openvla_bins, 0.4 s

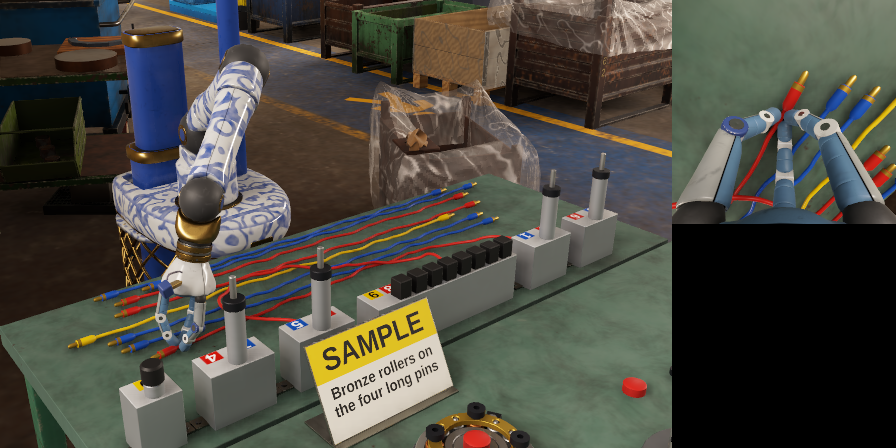R -270 201 1401, -18 96 21, -69 -28 67, 4, tips 0 -13 148, 7 5 148, -7 6 147. Base. Camera 764, -1 -91 -40

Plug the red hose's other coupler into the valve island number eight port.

129 119 124 128 128 128 32 128 149 114 105 115 106 153 113 108 128 128 128
